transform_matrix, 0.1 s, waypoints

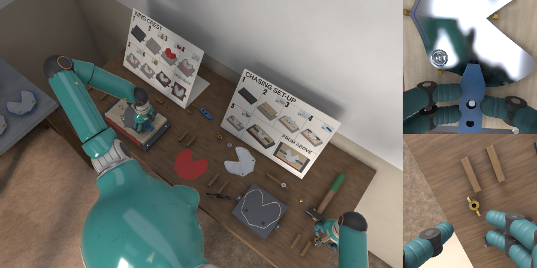R 479 -349 109, 0 0 -100, 11 99 0, 34, tips 0 -26 145, 12 25 146, -12 25 146. L 227 448 52, -3 5 -100, 97 25 -2, 16, tips 0 18 128, 12 -15 130, -12 -15 130. Base. Camera 32 -259 1266, 26 39 -88, 80 -60 -2
right matrix: -0.994 0.107 0.002 0.479 0.107 0.994 0.001 -0.349 -0.001 0.001 -1.000 0.109; gripper: 0.034; thumb: 0.000 -0.026 0.145; index: 0.012 0.025 0.146; middle: -0.012 0.025 0.146
left matrix: -0.251 0.967 -0.035 0.227 0.967 0.252 0.046 0.448 0.053 -0.022 -0.998 0.052; gripper: 0.016; thumb: 0.000 0.018 0.128; index: 0.012 -0.015 0.130; middle: -0.012 -0.015 0.130
base: 0.000 0.000 0.000

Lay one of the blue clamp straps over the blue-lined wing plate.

right matrix: -0.995 0.105 0.005 0.479 0.105 0.995 -0.001 -0.349 -0.005 0.000 -1.000 0.109; gripper: 0.033; thumb: 0.000 -0.026 0.146; index: 0.012 0.025 0.147; middle: -0.012 0.025 0.147
left matrix: -0.239 0.970 -0.037 0.227 0.970 0.240 0.044 0.448 0.051 -0.025 -0.998 0.042; gripper: 0.001; thumb: 0.000 0.003 0.121; index: 0.012 -0.001 0.123; middle: -0.012 -0.002 0.123
base: 0.001 0.000 0.000
